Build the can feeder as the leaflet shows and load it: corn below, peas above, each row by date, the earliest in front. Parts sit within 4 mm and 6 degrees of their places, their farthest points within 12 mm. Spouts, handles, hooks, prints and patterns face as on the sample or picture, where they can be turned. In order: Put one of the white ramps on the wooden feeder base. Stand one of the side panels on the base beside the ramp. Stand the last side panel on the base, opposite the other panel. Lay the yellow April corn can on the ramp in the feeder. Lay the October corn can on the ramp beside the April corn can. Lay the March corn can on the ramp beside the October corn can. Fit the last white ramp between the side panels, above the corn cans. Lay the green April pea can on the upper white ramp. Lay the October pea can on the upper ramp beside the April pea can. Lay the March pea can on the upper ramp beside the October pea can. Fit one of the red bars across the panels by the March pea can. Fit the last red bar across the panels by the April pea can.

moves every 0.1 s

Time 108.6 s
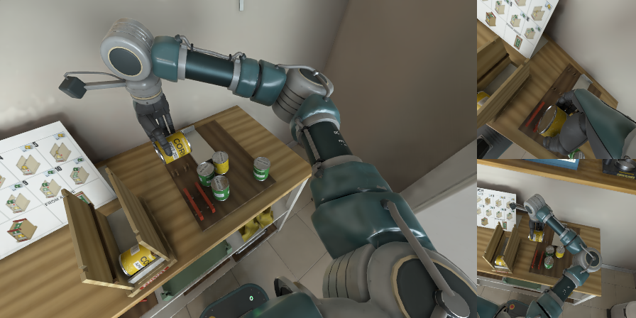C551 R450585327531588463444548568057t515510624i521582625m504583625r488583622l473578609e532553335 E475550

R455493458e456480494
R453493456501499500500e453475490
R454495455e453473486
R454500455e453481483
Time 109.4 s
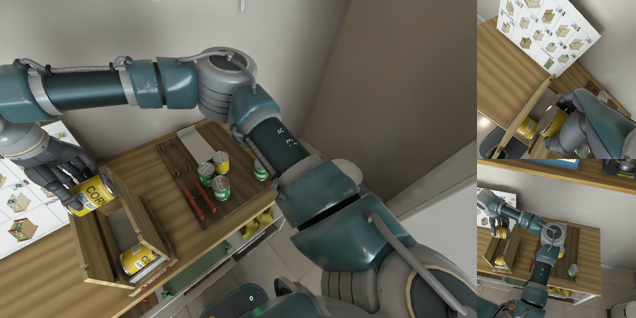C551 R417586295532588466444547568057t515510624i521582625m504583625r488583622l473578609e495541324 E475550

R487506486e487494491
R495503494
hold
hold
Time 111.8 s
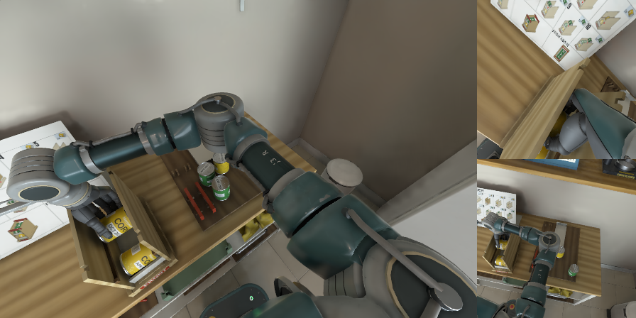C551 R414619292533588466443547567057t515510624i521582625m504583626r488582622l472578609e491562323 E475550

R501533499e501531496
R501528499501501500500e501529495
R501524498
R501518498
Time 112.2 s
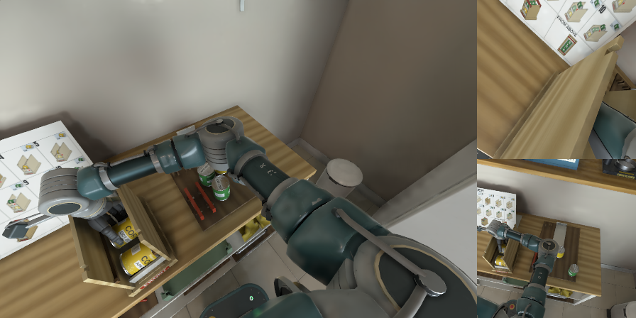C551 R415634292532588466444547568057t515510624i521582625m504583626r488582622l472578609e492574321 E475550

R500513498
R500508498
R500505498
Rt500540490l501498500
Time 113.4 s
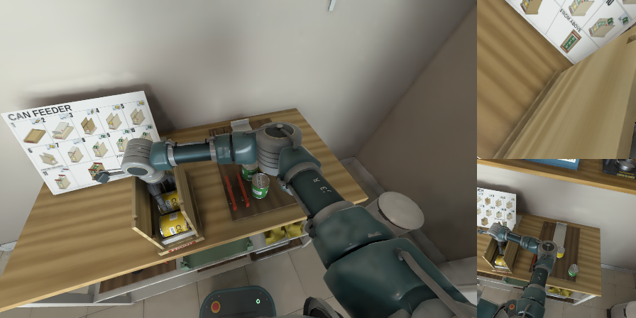C552 R445638320516588456475547585057t515510624i521582625m504582626r488582622l473578609e527576317 E498551

E576503
hold
hold
hold
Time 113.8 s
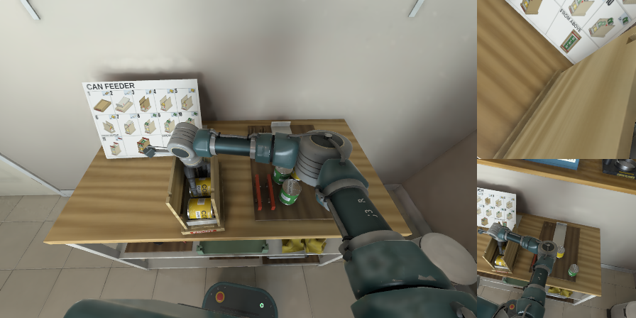C552 R463638329507588454492547588057t515510624i521582625m504582626r488582622l473578609e543576310 E509552

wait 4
R500501499t500521497i500489499m500493499r500497500l500499500
Rt499500500i500499500m500499500r500499500l500500501
Rt500499500i500501500m500501500r500501500l500501500
Rt500499500i500502500m500502500r500502500l500502500
Ri500503500m500503500r500503500l500503499
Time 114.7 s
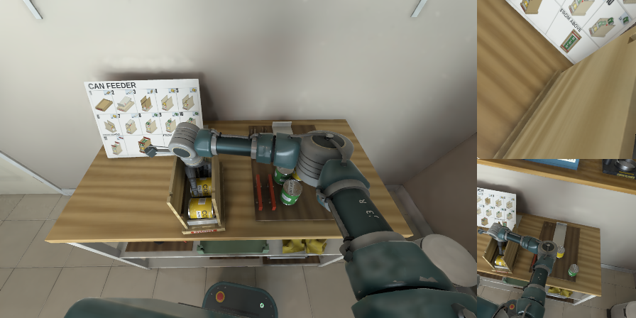C552 R464638329507588454492547588062t515506624i521583625m504584626r488583622l473579609e544576309 E509552

Rt500499500i500503500m500503500r500504500l500504500
Rt500493500i500507500m500507500r500508500l500512499
Rt500494500i500505500m500505500r500505500
Rt500498500i500502500m500502500
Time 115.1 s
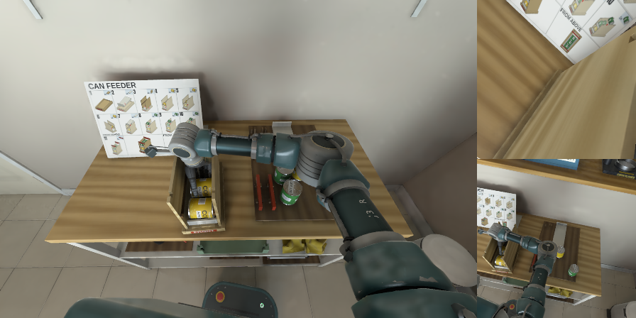C552 R464638329507588454492547588073t515501624i521589625m503590626r488590622l472591608e544576309 E509552

Rt500502500
Rt500503500
R500500498t500503500e499506499
R500500497t500503500e500508498
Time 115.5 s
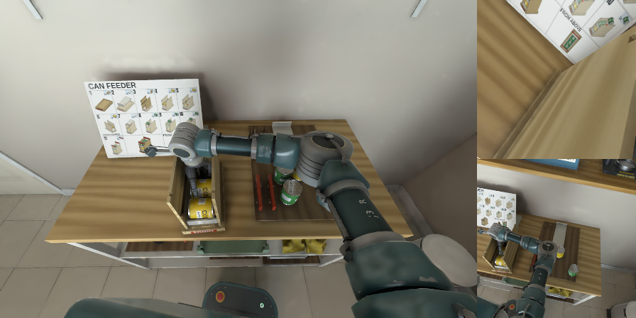C552 R464638329507588454492547588072t515502624i521589625m503589626r488590622l473592608e544576309 E509552

R500500496t500503500
R500499495
R500499495t500502500
R500497496t500501500
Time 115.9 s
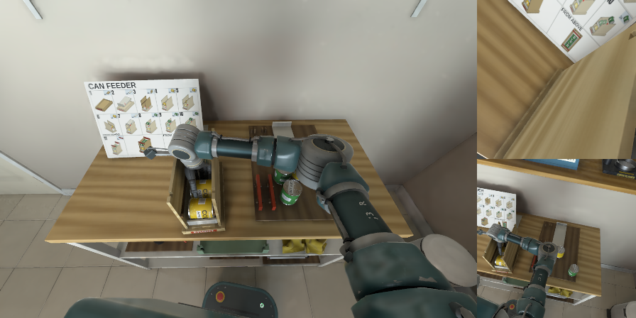C552 R464638328507588454492547588070t515505624i521589625m503589626r488590622l473592608e544578309 E509552

R500493498t500499500
R500487500t500499500
R499480502
R499471502
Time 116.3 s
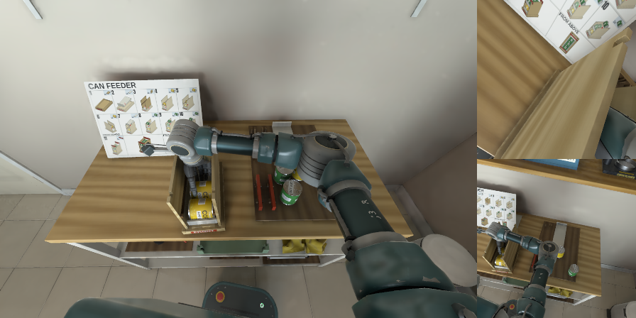C552 R464633328507588454492547588070t515504624i521589625m503589626r488590622l473592608e545575309 E509552

R499462502
R500453501e501473505
R499446499e501455506
R500442497500499500500e501445505
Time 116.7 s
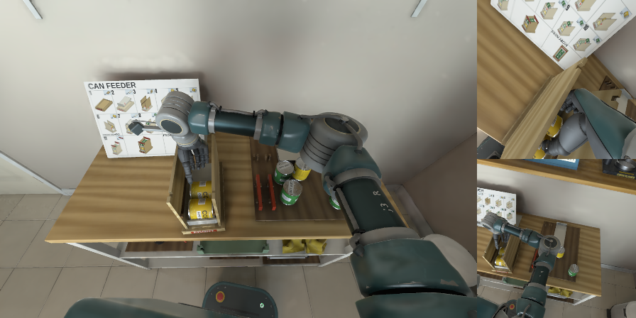C552 R464614329507588454493547588070t515504624i521589625m503589626r488590622l473592608e545563311 E509552

R501441495e501444501
R506445496501498499500e507447496
R514453499503497498500e513453493
R527467502505495497500e523468492
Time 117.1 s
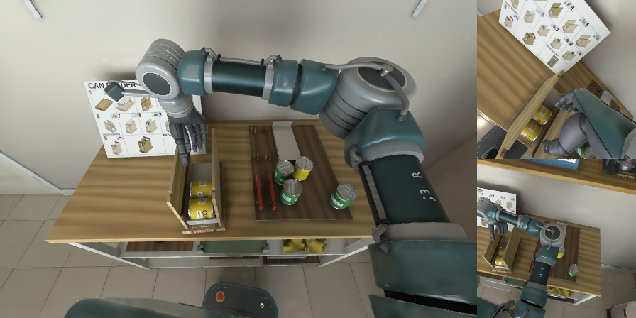C552 R466593328509589455491545589070t515504624i521589625m503589626r488590622l473592608e548540310 E509552

R539481506507494496500
R549495509508493494500
R555505511508493493500
R558512512508495492500
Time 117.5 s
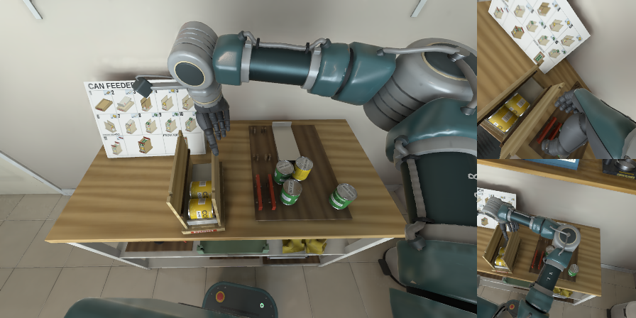C552 R487587332521592468485536592070t515504624i521589625m503589626r488590622l473592608e563535306 E509552

R558516513508496492500
R556519514508496491500e540504484
R555521514508497491500e536509484
R554522514509499491500e536514483
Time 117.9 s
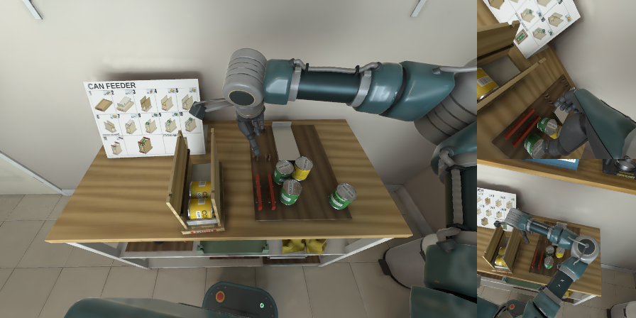C552 R510594338532592479484528595070t515504624i521589625m503589626r488590622l473592608e581538300 E509552

R554525514509500491500e531513483
R554526513509502490500
R553527513509503489500
R551530513510504488500
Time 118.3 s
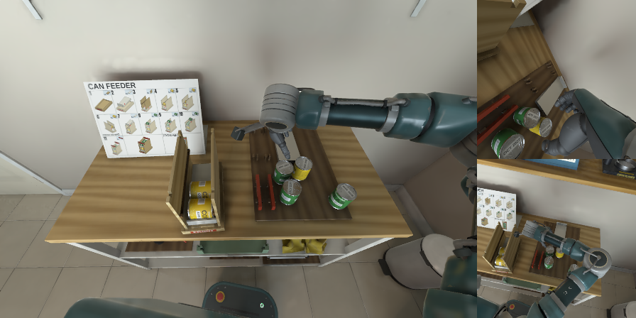C552 R537606345546589491489516598070t515504624i521589625m503589626r488590622l473592608e593543292 E509552

R548535512510505487500
R541537510509506487500
R532536508508507488500e498517503
R521530506506506490500
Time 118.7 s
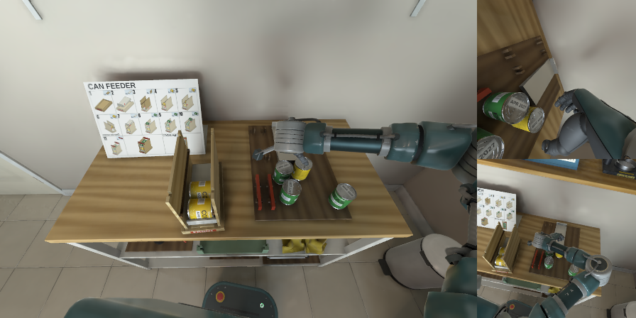C552 R555621351560580497499504600070t515504624i521589625m503589626r488590622l473592608e596551290 E509552

R512521503504504493500
R505513500
R501504499501500499500
R499500499501500499500
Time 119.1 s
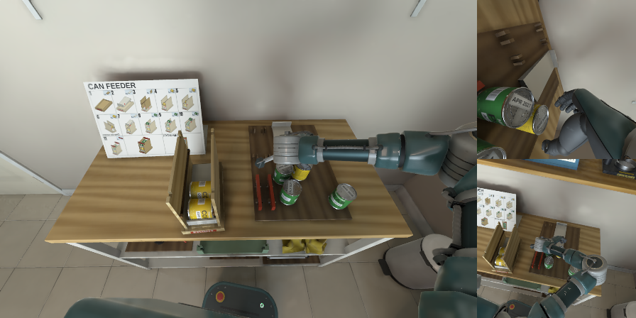C552 R559627352565576498502500600070t515504624i521589625m503589626r488590622l473592608e595555292 E509552

hold
hold
R498504499t500495500i500505500m501505500r500505500l500504499
R498509499
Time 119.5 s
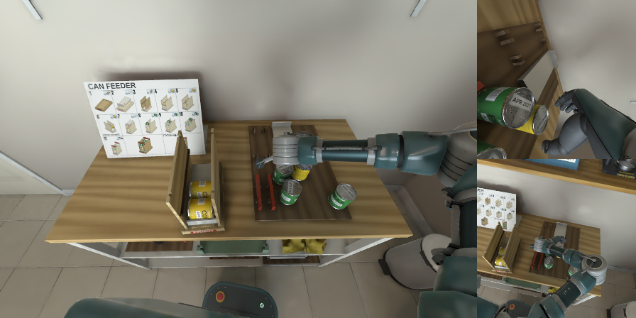C552 R559628352565576499503500600072t515503624i521590625m504590626r488592622l473593608e594555292 E509552

R497516499i500504500
R497522500
R498525499e494512504
R498523499
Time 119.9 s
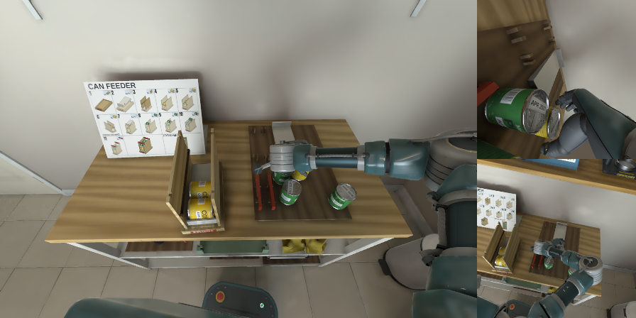C552 R559637352566576498503500600080t515500624i521594625m504594626r488595622l473594607e592560293 E509552

R499516499
R499509499
R499503499
hold
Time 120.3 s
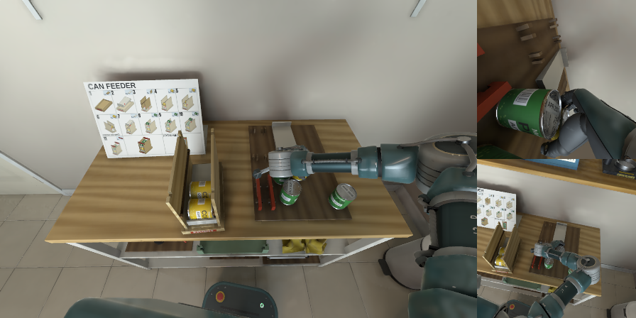C552 R559642352566576499503500600080t515500624i521594625m504594626r488595622l473594607e591563294 E509552

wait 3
R499499500
R498499500
R498499500
hold
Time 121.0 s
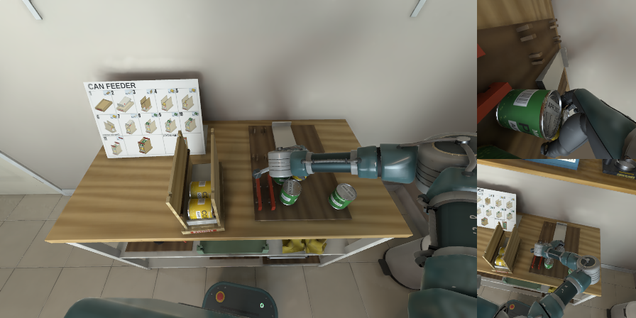C552 R558642352565576499503500600080t515500624i521594625m504594626r488595622l473594607e591563294 E509552

hold
Rt500506500i500495500m500496500r500495500l500495502
hold
Ri500495500m500495500r500495500l500495501
Rt500505500i500495500m500495500r500495500l500496500
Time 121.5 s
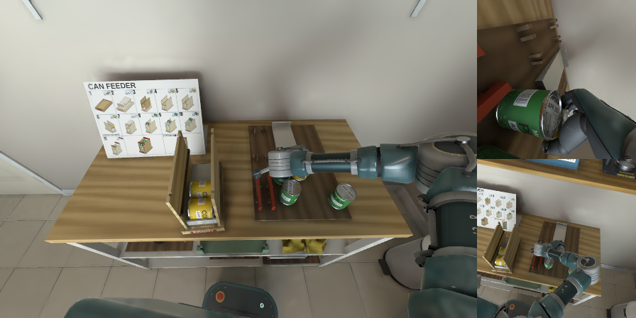C552 R558642352565576499503500600070t515505624i521589625m504590626r488590622l473589609e591563294 E509552

Rt500505500i500495500m500495500r500495500l499496500
Rt500505500i500495500m500495500r500495500l499495500
Rt500505500i500495500m500495500r500495500l500495500
Rt500499500i500495500m499495500r500495500l500495500
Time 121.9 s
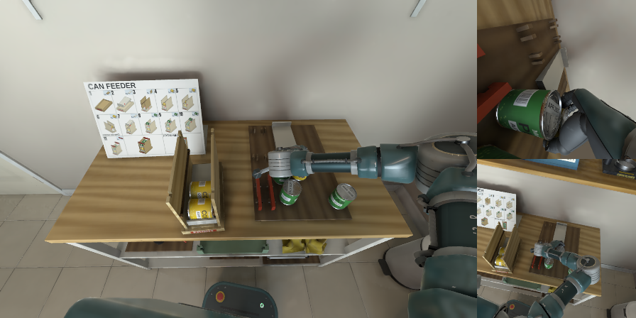C552 R558642352565576499503500600060t515509624i521584625m504585626r488584622l472582609e591563294 E509552

Rt500508500i500496500m500498499r500495500l500499500
Rt501524497i500490499m500495498
Rt503539492i500484498m500493498
Rt503540490i499481497m500490498r500494499
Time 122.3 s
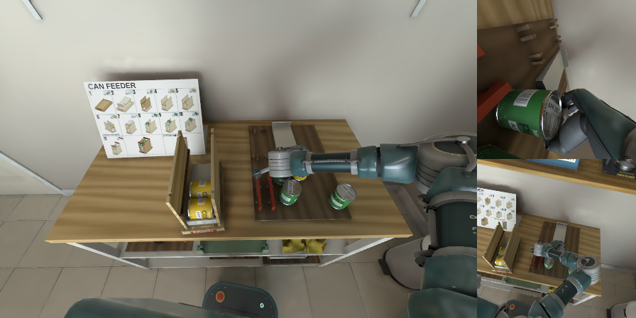C552 R558642352565576499503500600057t515511624i521583625m504584625r488582622l472581609e591563294 E509552

R498498500t503540490i499478497m500487498l500499500
R498496500l500498500
R498490500t502539490
R498481500
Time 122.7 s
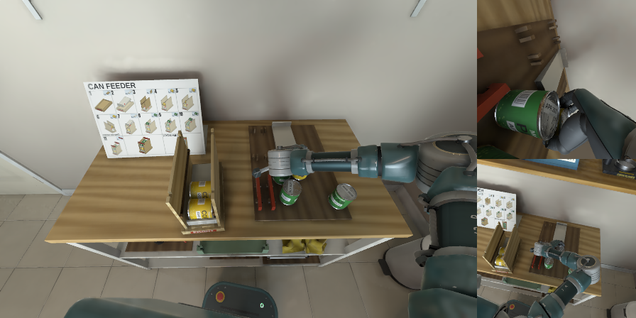C552 R558640352565576499502500600057t517512625i521583625m504584625r487581621l472579609e591562294 E509552

R499473499500500500500
R500467499499500501500e508481495
R501464500499498505500
R503464500497496510500t500540489
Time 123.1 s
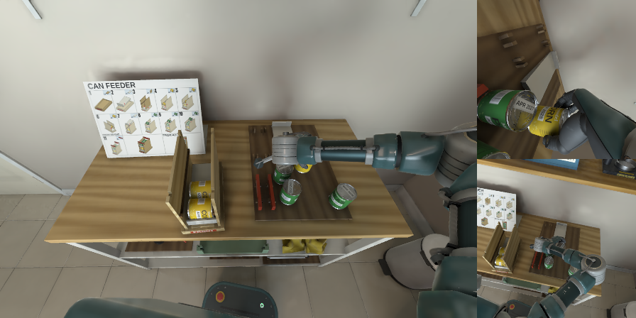C552 R558627352563578499501501600056t517512625i521583625m504584625r487581621l472579609e595554291 E509552

R508469500495493517500e530481470
R512475501493491524500e535486461
R515482501493489529500e536494454
R517490500493488532500
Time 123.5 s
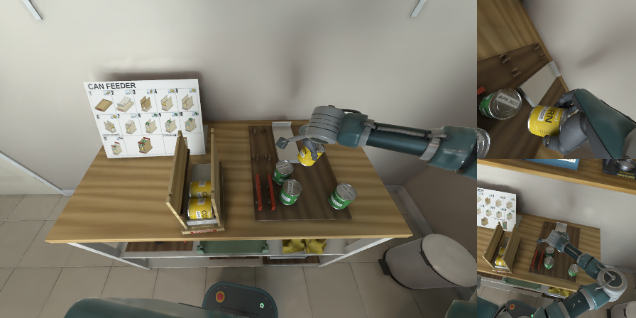C552 R562617353535594496487509599056t516512625i521583625m504584625r487581621l472579609e609548276 E509552

R518498499494487533500
R519505498495488534500t499539489m501487498
R519515496495489535500e513531472
R518523494496489535500e507544479
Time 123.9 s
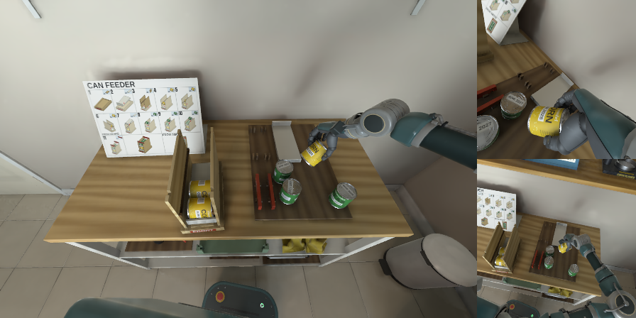C552 R567619352487599489465506594056t515512624i521583625m504584625r487581621l472579609e617556261 E509552

R517530492497489534500e500550487
R514533491498489534500e492553498
R510532492499490533500e485549508
R506529494500491530500
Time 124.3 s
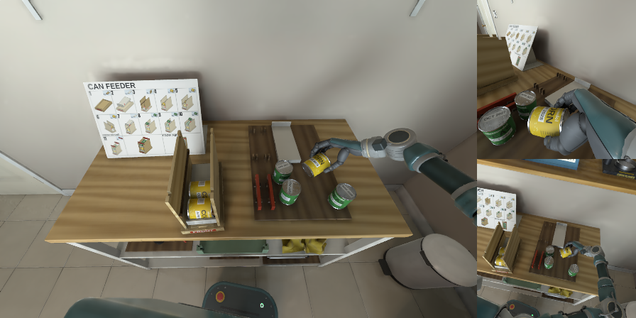C552 R572632348444580480452488587056t514512624i521582625m504584625r487581621l472579609e614577259 E509552

R503522495501493523500
R500514496501495515500e480530515
R500507497500497509500e484521510
hold
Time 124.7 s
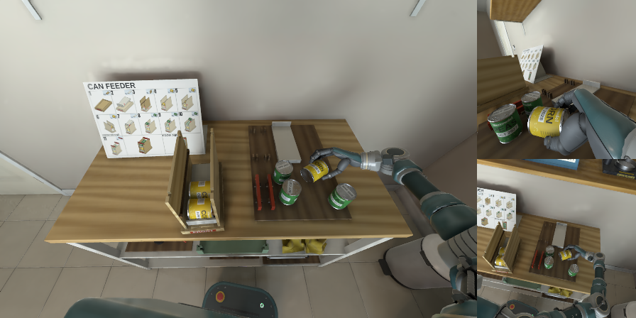C552 R573639347427563475450475583056t514512624i521582625m504584625r487582621l472579609e607590264 E509552

R499500499
hold
Rt503539490
R499499499
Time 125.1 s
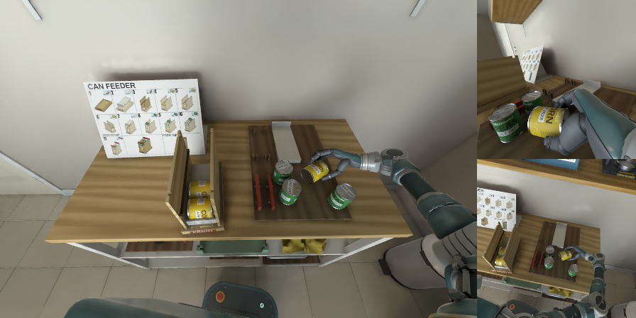C552 R573639347427563475450475583057t514512624i521582625m504584625r487581621l472579609e606590264 E509552

R498502499499500501500
R498506498
R498509498499500502500e490512505
R499510498499501502500e490513505
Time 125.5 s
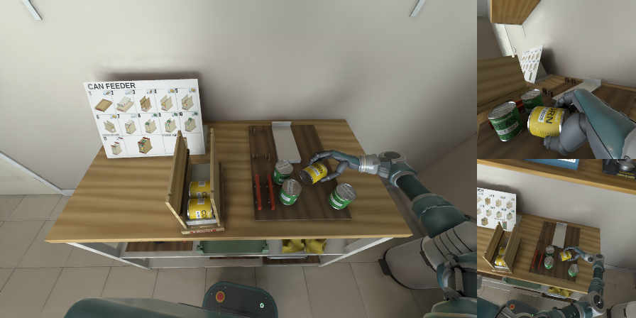C552 R572642347425561474451475583057t514512624i521582625m504584625r487581621l472579609e605593265 E509552

R498509498499500502500e490510505
R498506498e493507505
R498503499500500500500e494506504
R499501499
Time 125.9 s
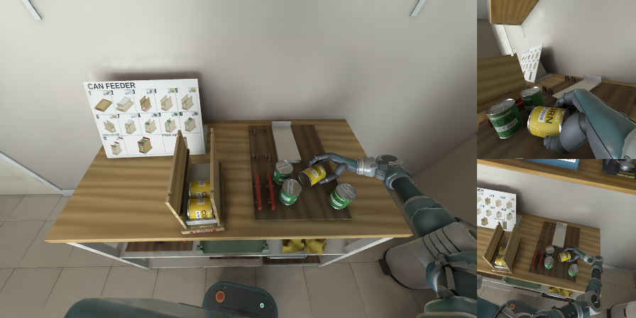C552 R572645347424560474451475583057t514512624i521582625m504584625r487581621l472579609e602596266 E509552

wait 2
R499499499t501521497i500489499m500494499r500497500
Rt499500500i500499500m500499500r499500500
Rt500499500i500501500m500501500r500501500l500501500
Rt500499500i500502500m500502500r500502500l500502500
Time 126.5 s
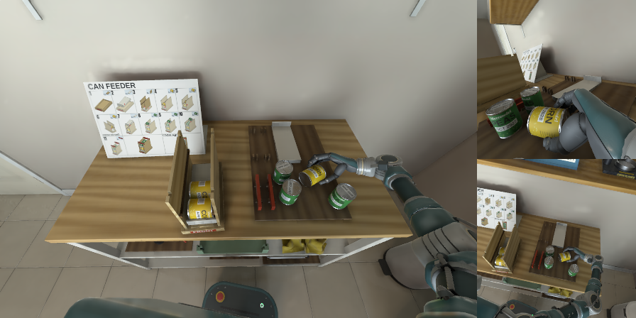C552 R572645347424560474451475583061t515509624i521584625m504585625r487582622l472579609e602596266 E509552

Rt500499500i500502500m500503500r500503500l500503500
R498498499500500499500t500499500i500503500m500503500r500503500l500504500
R497498499499501495500t500492499i500508500m500508500r500508500l500511499
R495497498498501489500t500492500l500511499
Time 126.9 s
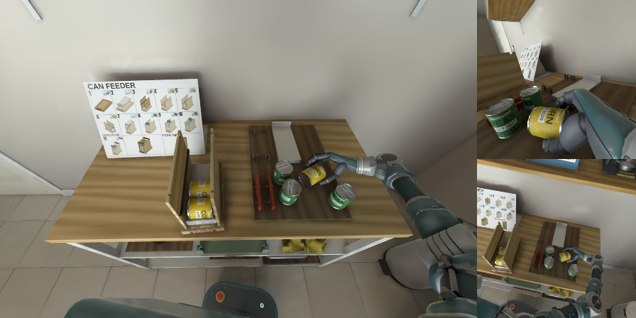C552 R572645347427563474450478584072t515504624i521590626m504591625r487589622l472589609e603596265 E509552

R492497497497502480500t500495500i500504500m500503500r501505500
R489497498496502472500i500499500m500499500
R488497498496501468500t500501500i500499500m500498500
R486497498495499467500
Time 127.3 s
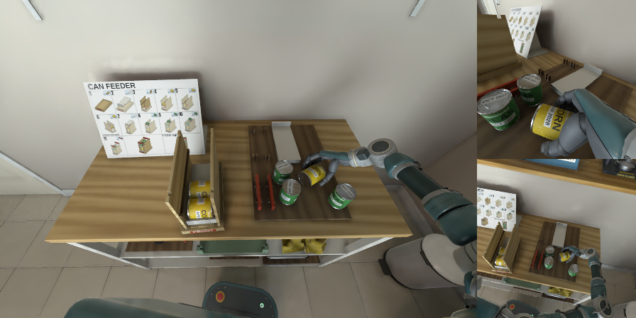C552 R569645346453583471448501585075t514501624i521591626m504592625r488591622l473591608e610587261 E509552

R485498497495496466500t501501500
R486499498495495466500e497476523
R487499498495493467500
R488499498495492470500t500501500
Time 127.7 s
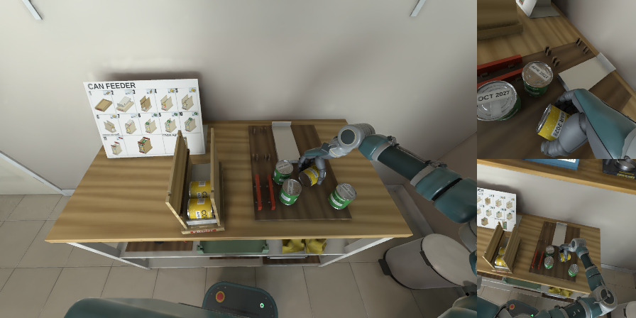C552 R566645344505592462451536579074t515502624i521591626m504592625r488591622l473591608e610577269 E509552

R491500498496494477500
R494500498498496485500
R497500498499497493500
hold
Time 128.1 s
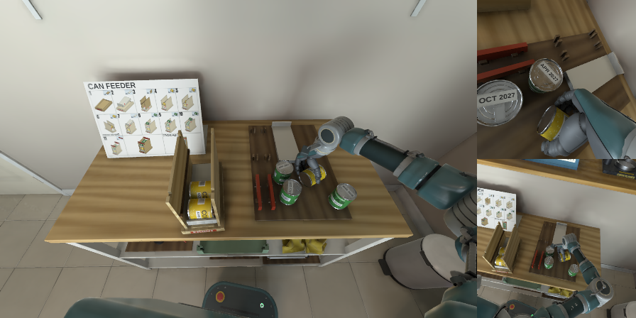C552 R565645344525588460454547575074t515503624i521591626m504592625r488591622l473591608e606574276 E509552

hold
hold
Rt500503500i500498500m500497500r500497500l500497501
Rt500506500i500496500m500495500r500495500l500495501
Ri500496500m500495500
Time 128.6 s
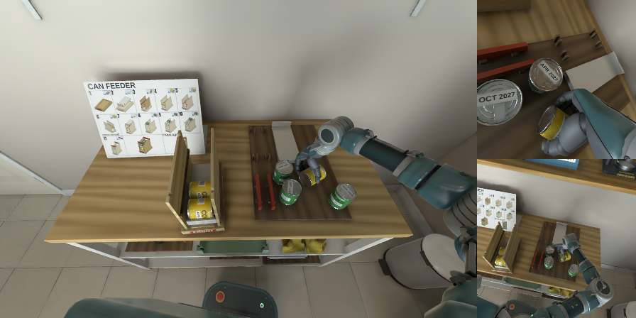C552 R565645344525588460454547575069t515505624i521589626m504589625r488589622l473587610e606575276 E509552

Rt500505500i500496500m500495500r500495500l499499499
Rt500505500i500496500m500495500r500495500l499502499
Rt499500500i500496500m500495500r500495500l499503498
Rt500499500i500495500m500500499r500495500l499508498
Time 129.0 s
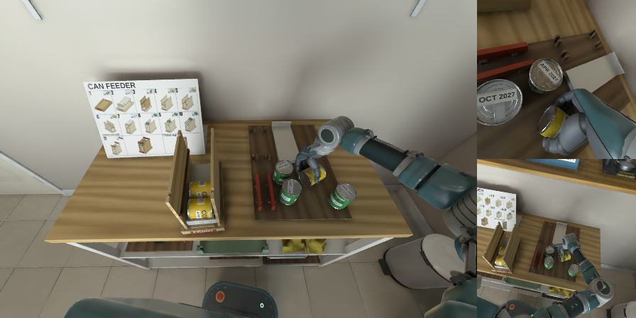C552 R565645344525588460454547575061t515509624i521585626m504584626r488584622l473583611e606575276 E509552

Rt500508500i500498500m500499500r500499500
Rt501525497i500492499m500495499r500498500l499505499
Rt502539492i500484498m500490498r500496500
R499498499t503540490i499481497m500489498r500495499l500499500
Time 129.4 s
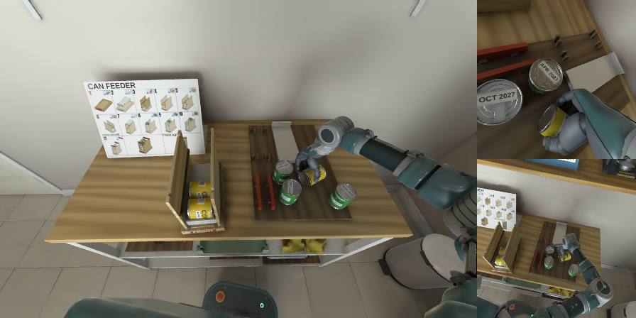C552 R565645344525588460454547575058t516511624i521584625m504584625r488583622l472589609e606575276 E509552

R498495499t502540490i499478497m501487498l500499500
R498490499m501486498r500494499l500499500
R495478500500501499500l500498501
R492467500500502499500i500478497
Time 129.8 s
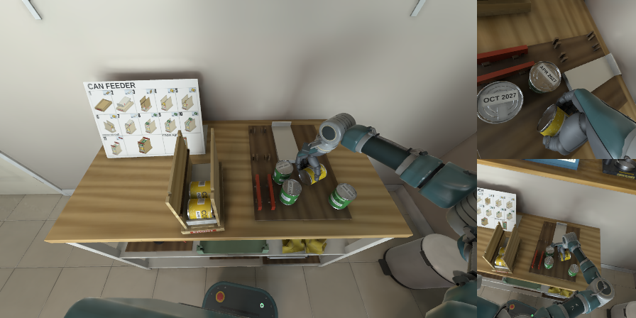C552 R564641344525588459455548576057t516512624i520584625m504583625r487583621l472588609e606573276 E509552

R484456501500504499500
R476450501500505499500l500501500e495480512
R466450502500505499500e491479516
R458453503500505500500e485482521
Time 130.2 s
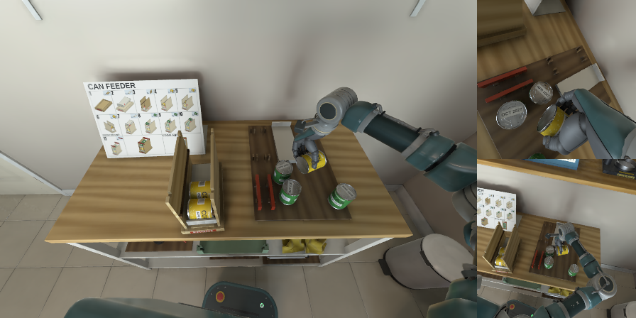C552 R555621345523588458460548578057t516511624i521584625m504583625r487583621l472587610e604565281 E509552

R451457503500506500500e479485525
R447461503500506499500e474483528
R444466503501505499500
R443469504501505500500
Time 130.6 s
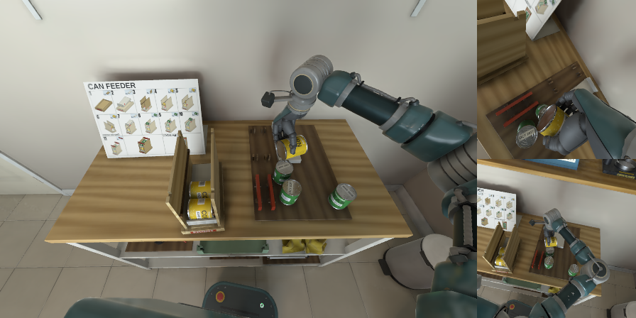C552 R533605346520588457468547582057t516511624i521584625m504583625r487583621l473587610e594558292 E509552

R441470504501505500500
R441471503501505500500t500540489
R440473503502505500500e457482523
R440475503503506500500
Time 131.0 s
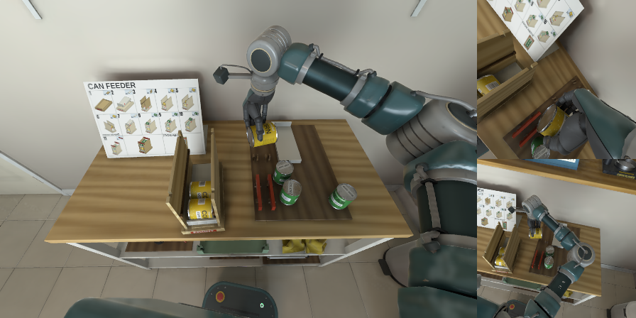C552 R509593348517589458474546585057t516512624i521584625m504584625r487583621l473587610e577552303 E509552

R439478503503507500500
R438482504502507500500
R437488505501507500500
R438494507500507501500e442486507
